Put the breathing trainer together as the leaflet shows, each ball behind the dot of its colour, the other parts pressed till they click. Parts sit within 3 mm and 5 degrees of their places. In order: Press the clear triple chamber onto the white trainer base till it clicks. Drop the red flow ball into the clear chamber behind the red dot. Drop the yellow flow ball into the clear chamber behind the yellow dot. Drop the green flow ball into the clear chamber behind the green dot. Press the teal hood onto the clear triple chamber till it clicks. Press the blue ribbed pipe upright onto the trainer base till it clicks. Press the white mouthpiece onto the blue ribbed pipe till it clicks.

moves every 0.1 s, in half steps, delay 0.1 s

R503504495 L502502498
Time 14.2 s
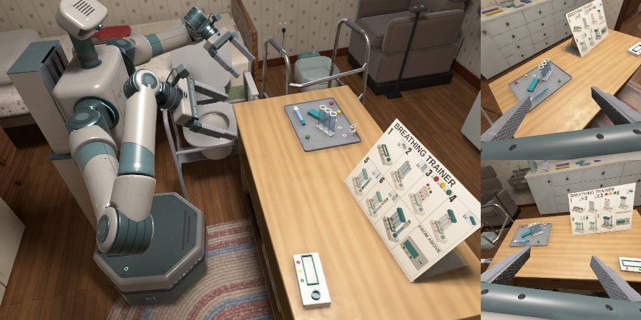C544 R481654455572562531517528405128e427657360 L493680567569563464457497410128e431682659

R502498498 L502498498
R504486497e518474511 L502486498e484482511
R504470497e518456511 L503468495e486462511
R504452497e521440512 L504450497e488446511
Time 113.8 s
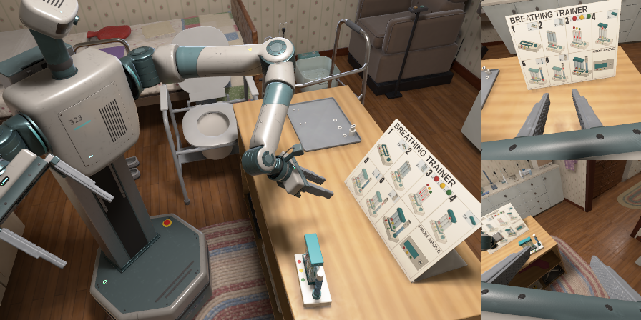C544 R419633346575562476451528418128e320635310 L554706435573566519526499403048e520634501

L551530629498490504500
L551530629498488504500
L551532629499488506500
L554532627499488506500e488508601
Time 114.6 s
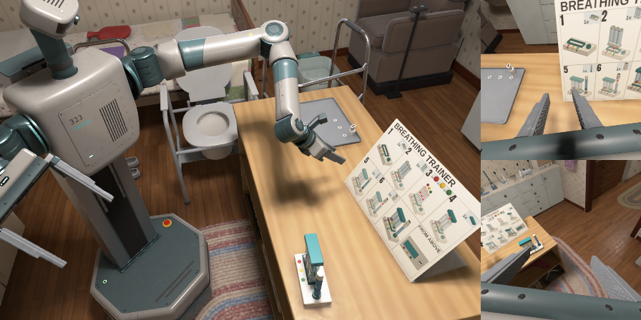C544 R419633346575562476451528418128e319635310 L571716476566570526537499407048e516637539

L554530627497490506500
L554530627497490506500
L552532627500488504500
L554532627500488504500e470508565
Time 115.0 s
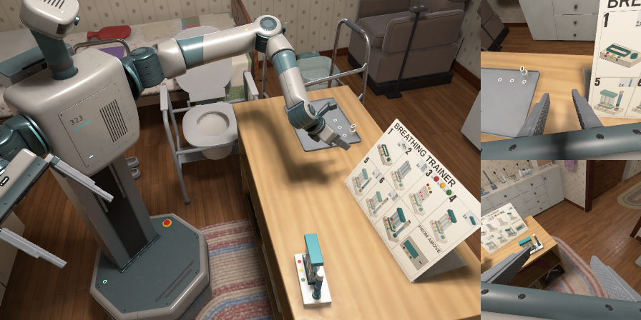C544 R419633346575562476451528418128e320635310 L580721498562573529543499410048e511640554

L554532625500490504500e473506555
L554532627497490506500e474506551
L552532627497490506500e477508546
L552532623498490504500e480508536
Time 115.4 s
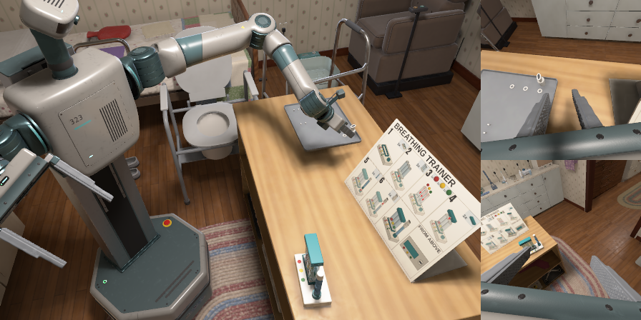C544 R419633346575562476451528418128e319635310 L591727523557575533550500413048e506641563

L548542606500492504500
L543550583500494502500
L532548554
L521540529500498500500
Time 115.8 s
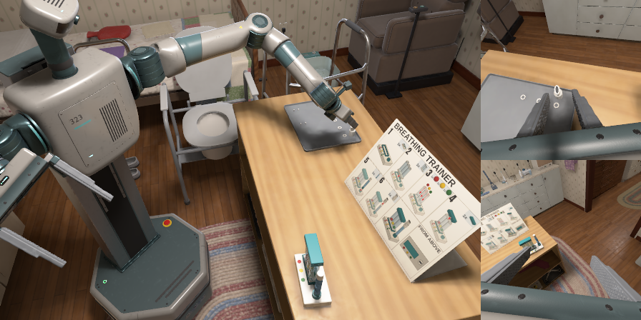C544 R419633346575562476451528418128e319635310 L598733538554577534553500415048e505644565

L511524511
hold
hold
hold
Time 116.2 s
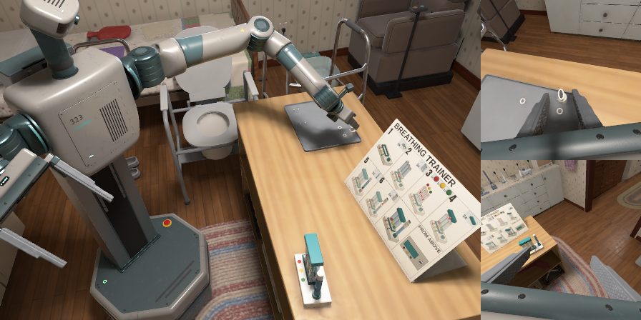C544 R419633346575562476451528418128e319635310 L599737540554577535554500416048e506645564

hold
hold
L502508500
hold
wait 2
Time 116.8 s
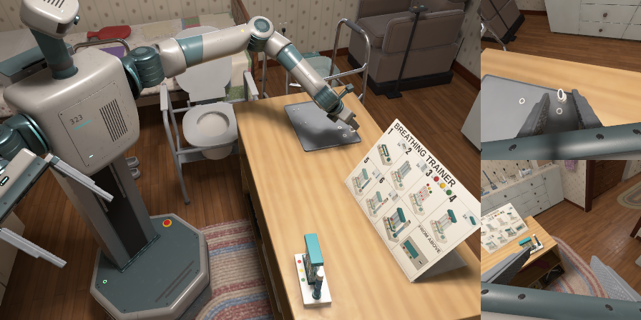C544 R419633346575562476451528418128e319635310 L600737540554577535554500416048e506645563

hold
L504510504
L505518505
L509530507
L513540510
L517546512498500500500
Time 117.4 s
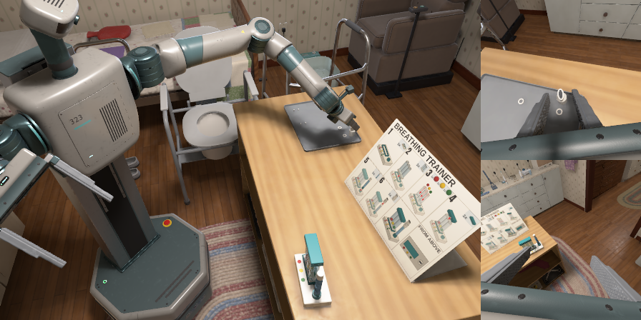C544 R419633346575562476451528418128e319635310 L600740541554577535554500416048e507647561

L515548510
L513540508
L509532507
hold
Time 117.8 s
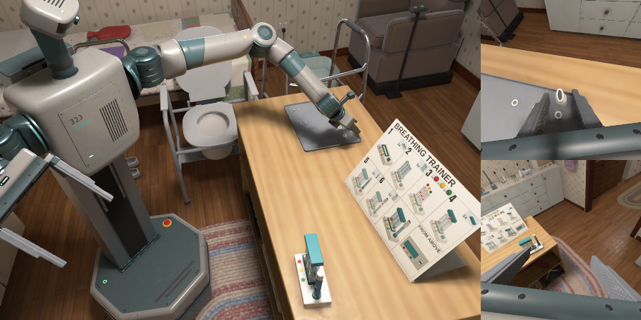C544 R419633346575562476451528418128e319635310 L603748542554577534554500416048e508650558

hold
hold
L500504502500500500465
hold
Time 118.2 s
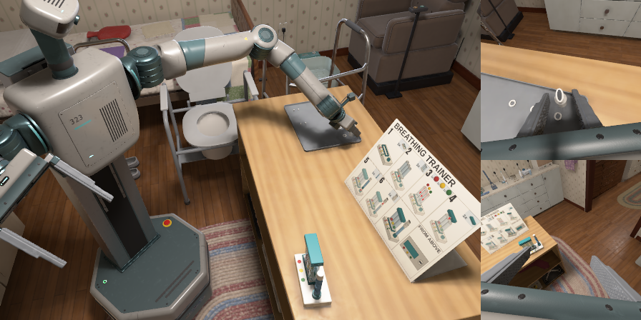C544 R419633346575562476451528418128e319635310 L603749543554577534554500416033e508650558

hold
hold
L502502502
L502496502
L502488502
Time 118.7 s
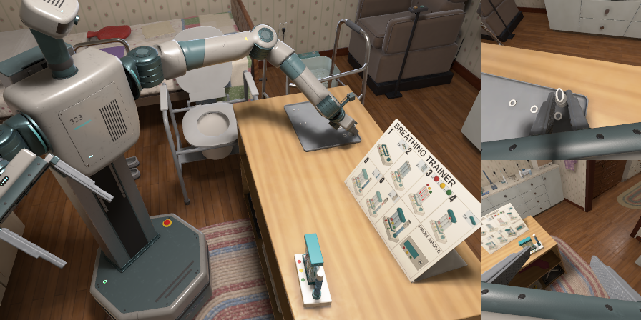C544 R419633346575562476451528418128e319635310 L603749543554577534554500416024e508650558

L500472500e497480512
L500462500e494476515
L500462502e494478515
L500472502
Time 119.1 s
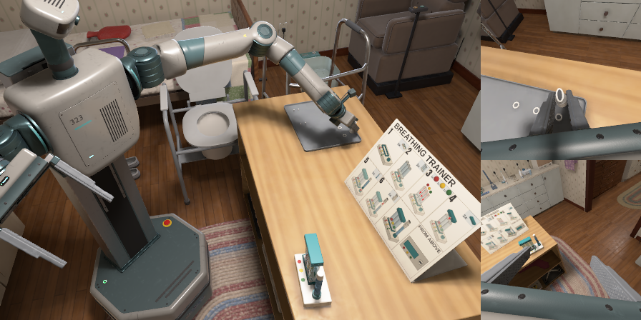C544 R419633346575562476451528418128e319635310 L603742543554577534554500416024e507647560

L502486502
hold
hold
hold
L500492500
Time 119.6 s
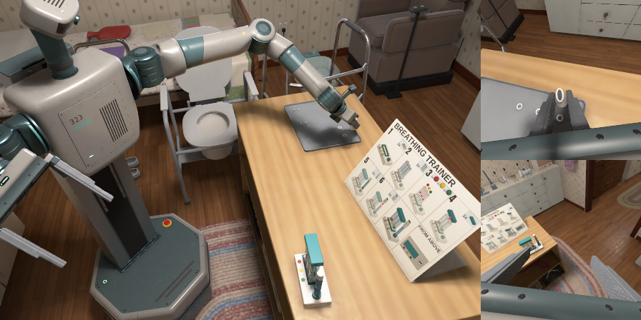C544 R419633346575562476451528418128e319635310 L603740543554577534554500416024e507646561

L499480494500502500500
L492470469500510500500
L481466439500520500500
L470470408500530500500
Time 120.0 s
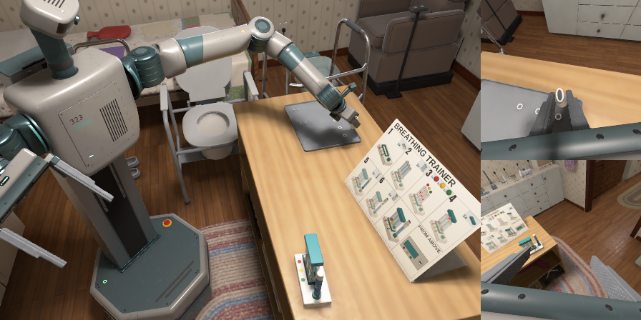C544 R419633346575562476451528418128e319635310 L601735536557577531547500412024e506645563

L463474385500538500500e497482510
L459480370500542502500e500482500
L457480366500544502500e503484494
L457480366500544502500e505488491
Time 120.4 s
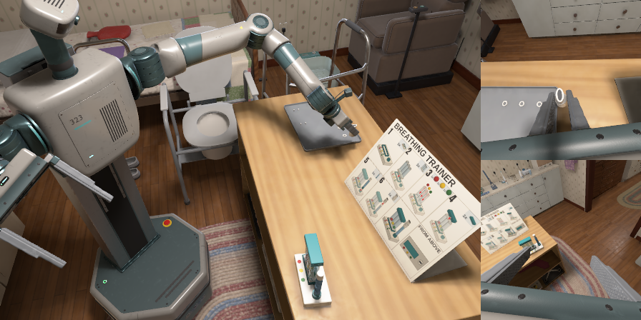C544 R419633346575562476451528418128e319635310 L595731516562577518527500404024e506642564

L455480366498544500500e508490485
L455482368498544500500e510488481
L453480368498544500500e513484473
L453480366498544502500e516486470
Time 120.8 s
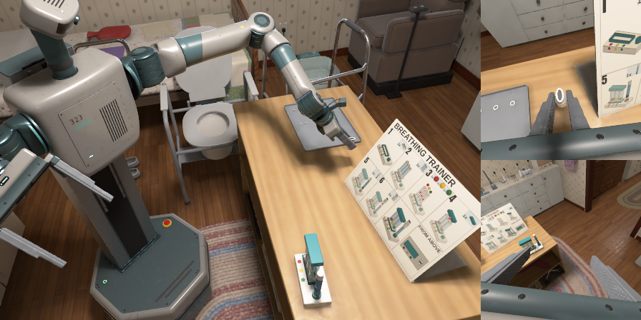C544 R419633346575562476451528418128e320635310 L587727493564577501501500400024e508640560

L453480366500544502500e519490462
L453480366500544502500e519490460
L451480367500544500500e519484456
L451480367498544500500e520482452
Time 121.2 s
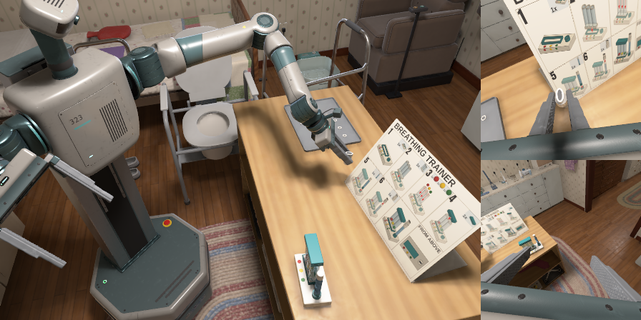C544 R419633346575562476451528418128e320635310 L579722469562577484475500403024e511638553

L451480367498544500500e520480446
L451478367498544500500e521482440
L449480367500544500500e519478440
L449480369500544502500e520482434
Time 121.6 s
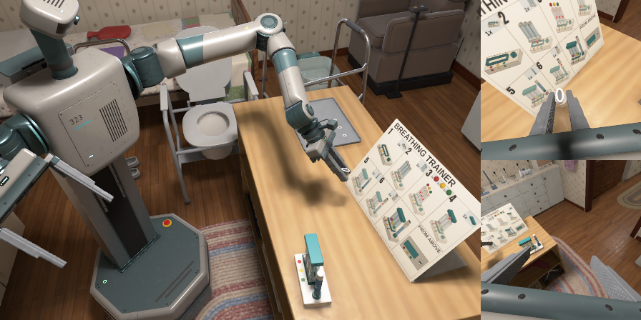C544 R419633346575562476451528418128e320635310 L570718445556577468450500413024e515635543

L449480369500544502500e519480426
L449476369498544500500e517476423
L447478369498544500500e513472419
L449476369498544500500e512474415
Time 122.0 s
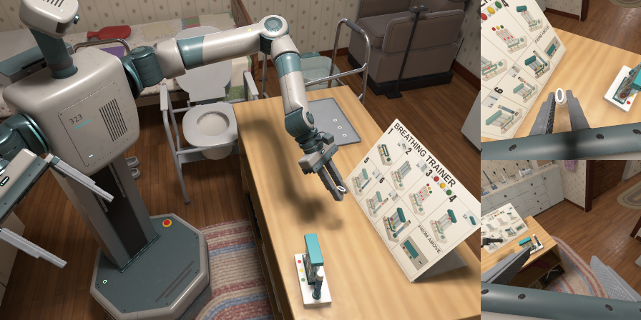C544 R419633346575562476450528418128e320635310 L561714421545577455429500430024e518632530

L447478371498544500500e508472410
L447478371498542500500e505470406
L446478373498542500500
L447476371500544500500
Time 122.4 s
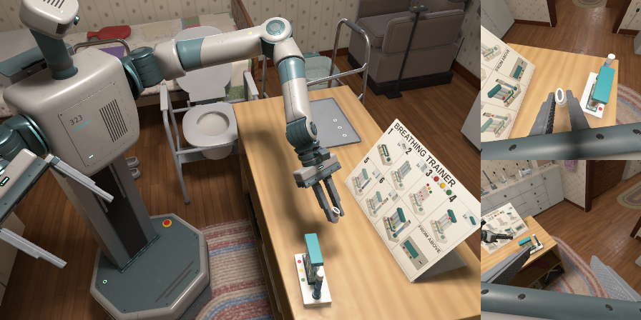C544 R419633346575562476450528418128e320635310 L551710395530577443412500453024e519627514

L446476373500544500500
L444476373498544500500
L446480377498542500500
L450490390498538500500
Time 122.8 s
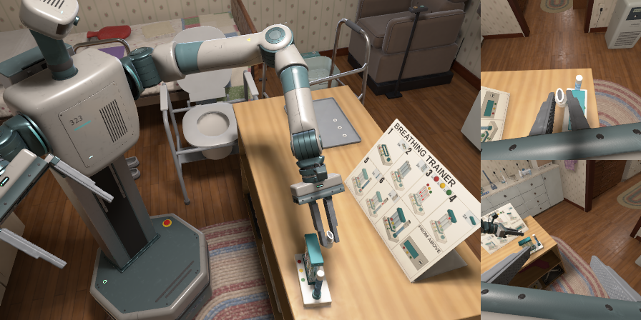C544 R419633346575562476450528418128e320635310 L542706375516577438403500475024e518627497

L459502407498532500500e489530420
L473516440498522500500
L485524470
L497520494
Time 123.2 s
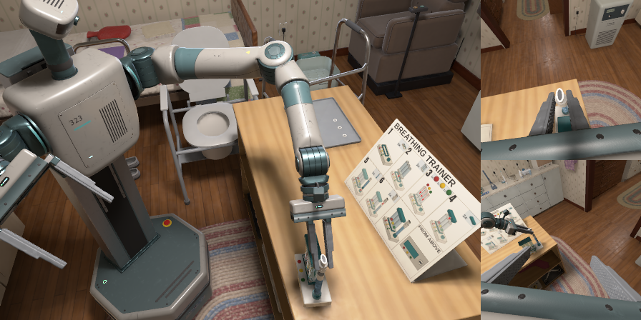C544 R419633346575562476450528418128e320635310 L537708362506577436401500490024e517633486

hold
L500502504
hold
hold
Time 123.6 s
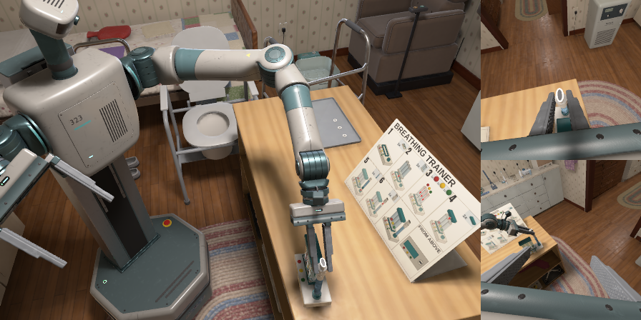C544 R419633346575562476451528418128e320635310 L537709362506577436400500490024e517634486

L500500502500502500500
hold
L500504502
L500510502
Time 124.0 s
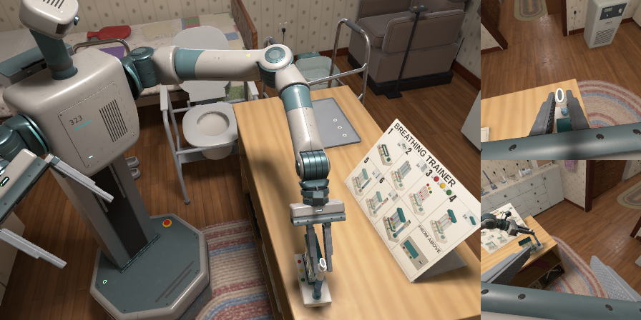C544 R419633346575562476451528418128e320635310 L537709362505577436400500491024e517634486

L500518502
L500522502
L500524502
L500522502
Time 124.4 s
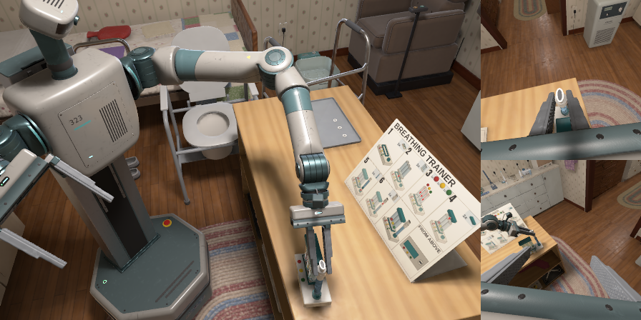C544 R419633346575562476451528418128e320635310 L537712362505577436400500491024e517636485

L500528502
L500534502504502500500
L500538504
L500546504
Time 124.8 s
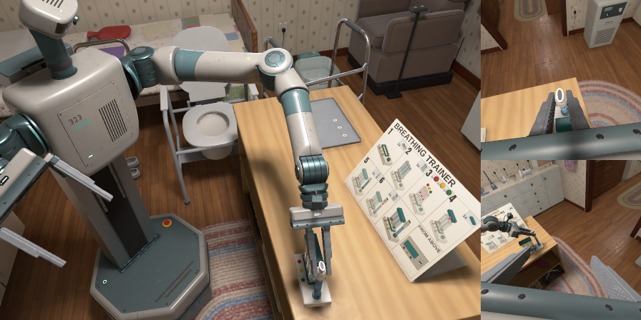C544 R419633347575562476451528418128e320635310 L536713362505576436400500492024e517637485

L500552504506500503500
L502550502
L500548504
hold
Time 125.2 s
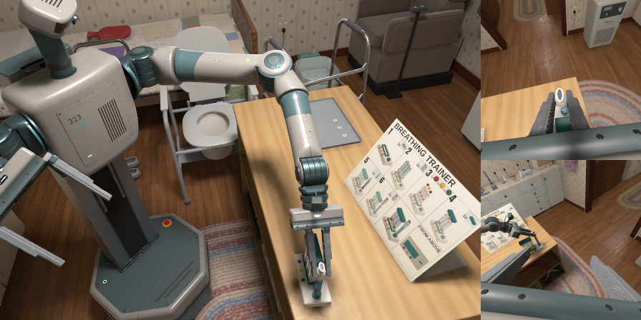C544 R418633347575562476451528418128e320635310 L536714362505576435400500492024e517639484

L500542504
L500530504506500503500
L500518504504500502500
L500506502
L500500502
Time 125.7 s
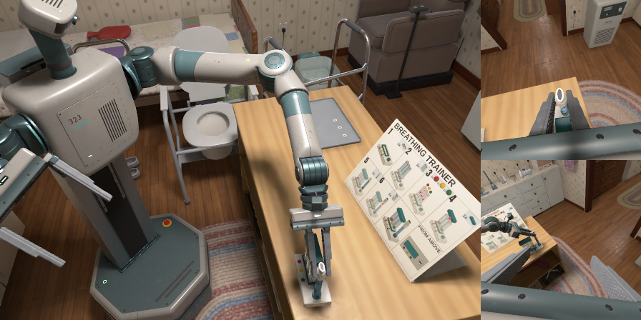C544 R419633346575562476451528418128e320635310 L536714362505576435400500492024e517638485

L500496502502500500500
L500494502
hold
hold
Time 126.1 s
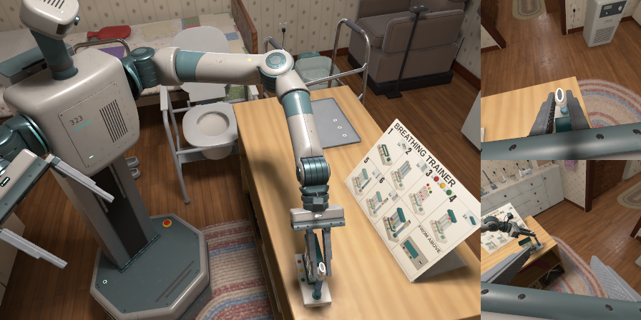C544 R420633346575562476451528418128e320635310 L537714362505577436400499492024e517637485

hold
hold
hold
hold
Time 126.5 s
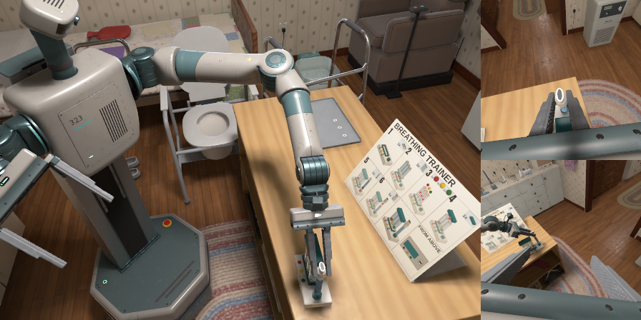C544 R419633346575562476451528418128e320635310 L537714362505577436400500492024e517637485

hold
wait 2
L500502504
L500506504500500500514
hold
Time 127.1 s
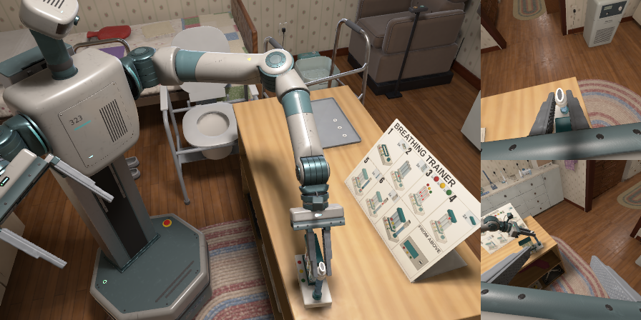C544 R419633346575562476451528418128e320635310 L537714362505577436400500492036e517637485

hold
hold
L500500502
L500492504
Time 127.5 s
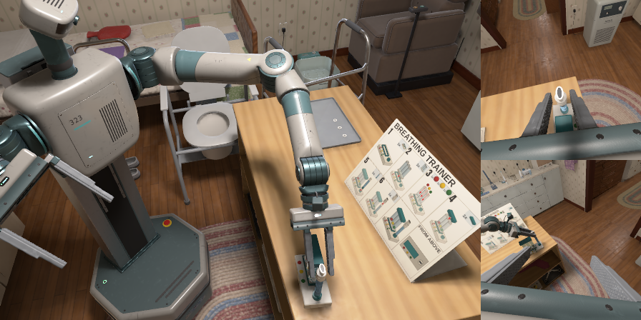C544 R419633346575562476451528418128e320635310 L537714362505577436400500492038e517637485

L499480506
L499458512
L498434518500500500513
L499412530e501436530
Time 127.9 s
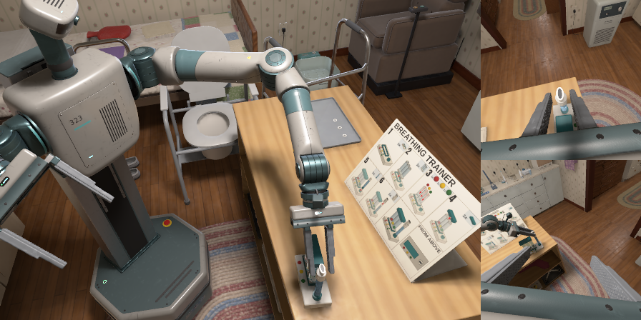C544 R419633346575562476451528418128e320635310 L537710363505577436400500491038e517634487

L497400540500500500520
L497402544
L495414542
L496438532
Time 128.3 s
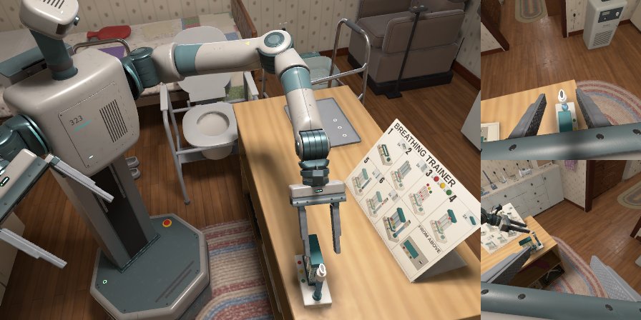C544 R419633346575562476451528418128e320635310 L536693369506577436400500491063e518623495

L500460520
L499480510
hold
L500500504
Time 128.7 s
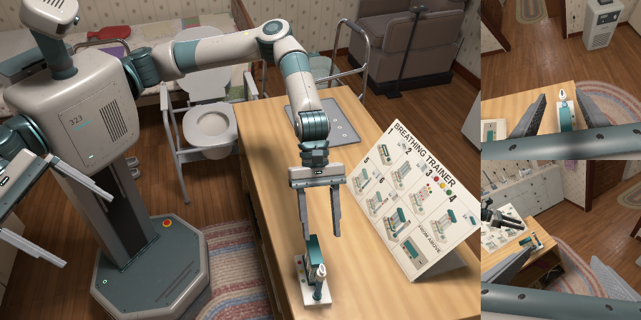C544 R419633346575562476451528418128e320635310 L536686372505577436400500491063e517620498

hold
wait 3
L500498504
hold
hold
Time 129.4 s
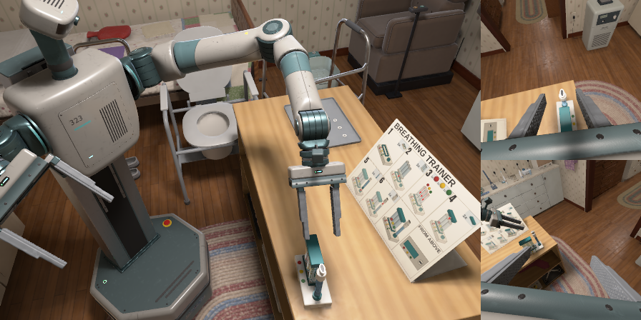C544 R419633346575562476451528418128e320635310 L536685372505577436400500491063e517620498

hold
hold
hold
hold
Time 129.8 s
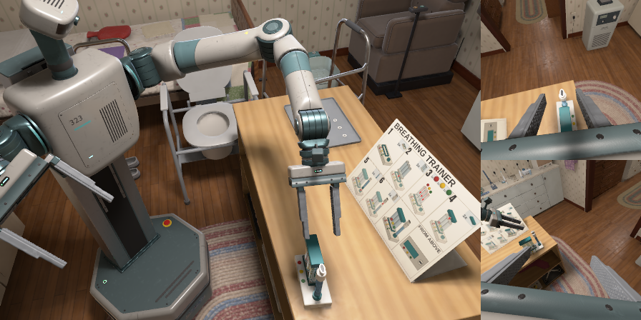C544 R419633346575562476451528418128e320635310 L536685372505577436400500491063e517620498

hold
hold
hold
hold
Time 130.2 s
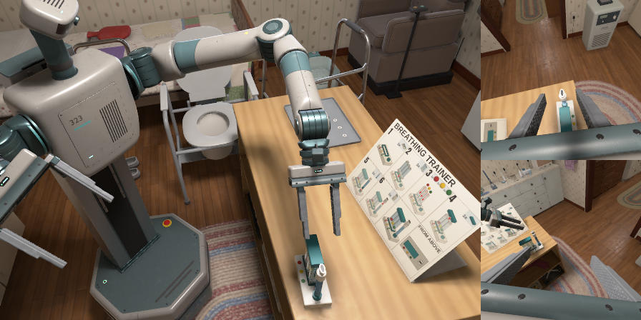C544 R419633346575562476451528418128e320635310 L536685372505577436400500491063e517620498

done
